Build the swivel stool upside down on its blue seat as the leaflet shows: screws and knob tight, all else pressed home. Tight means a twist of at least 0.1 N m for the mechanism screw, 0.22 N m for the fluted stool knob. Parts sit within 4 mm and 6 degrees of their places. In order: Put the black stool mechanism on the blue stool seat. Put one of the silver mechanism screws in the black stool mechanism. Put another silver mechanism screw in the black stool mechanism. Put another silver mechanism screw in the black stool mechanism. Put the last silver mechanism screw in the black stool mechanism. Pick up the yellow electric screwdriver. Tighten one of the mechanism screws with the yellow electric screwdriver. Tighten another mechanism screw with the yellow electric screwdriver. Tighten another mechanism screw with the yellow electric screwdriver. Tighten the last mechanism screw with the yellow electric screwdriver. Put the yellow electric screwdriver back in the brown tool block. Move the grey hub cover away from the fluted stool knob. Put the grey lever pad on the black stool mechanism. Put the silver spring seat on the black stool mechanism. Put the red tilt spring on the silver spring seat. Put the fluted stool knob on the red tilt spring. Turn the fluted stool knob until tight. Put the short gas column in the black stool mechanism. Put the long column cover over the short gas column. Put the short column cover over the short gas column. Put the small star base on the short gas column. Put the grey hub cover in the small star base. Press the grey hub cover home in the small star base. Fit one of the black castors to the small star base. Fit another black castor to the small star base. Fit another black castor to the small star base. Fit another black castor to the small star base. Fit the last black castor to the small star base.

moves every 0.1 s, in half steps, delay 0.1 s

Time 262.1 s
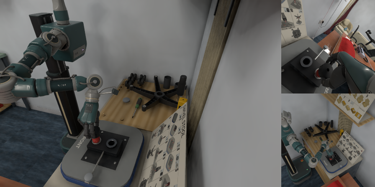C534 R449637373499600500491500400053t513512625i523581626m505581625r490542557l478541551e373578375

R496498502500400500500t501496500i500504500m501504500r500499504l501499503
R496496502501398499500t501500500i500498500m500499500r500500503l500500502
R497498503501400499500m500497500r500500502l500500502e439426518
R499498501501404499500r500500502
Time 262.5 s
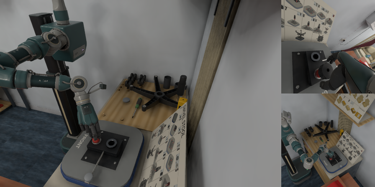C534 R449637373498600500556501417069t515505624i523589625m506589625r490540562l479539556e358562377

R499498501501418499500r500500502
R499496499501436499500r500500502l500500502
R500496500500444497500r500500502
R500498500499446499500
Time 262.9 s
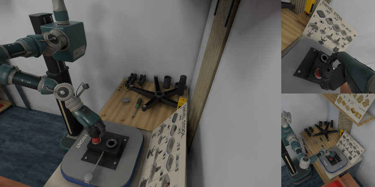C534 R449637374498600500591502459066t515506624i523587625m506587625r490540564l478539557e352553379

R500498500500448500500r500500501l501500501
R499500501500450500500
R500498503500458497500
R499498504500476497500
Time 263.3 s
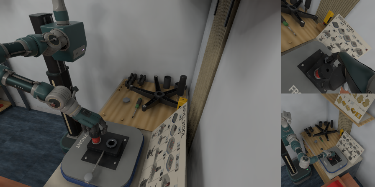C534 R449637373498600500600502501066t515506624i523587625m506587625r490540566l479539559e352552379

R499498504500492500500
hold
hold
Rt500506500i500495500m500496500
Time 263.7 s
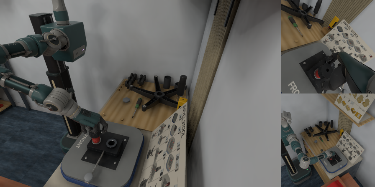C534 R449637373499600500599501512066t515506624i523587625m506587625r490540566l479539559e352553379

Ri500494500m500495500
Rt500506500i500494500m500495500
Rt500505500i500495500m500495500
Rt500504500i500495500m500495500
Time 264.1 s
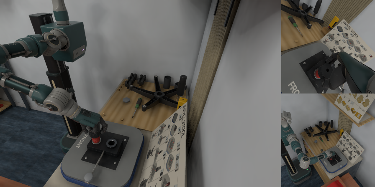C534 R449637373499600500599501512054t515512624i523581625m506582625r490540566l479539559e352553379

Rt500504500i500495500m500495500
Rt500499500i501500500m500495500
Rt500503500i500499500m500498500
Rt501520497i499491499m500492498r500500498l500500498
Rt502535491i498483497m500485495r500500497
R499500504500508500500t503541487i498480496m500481493l501500497
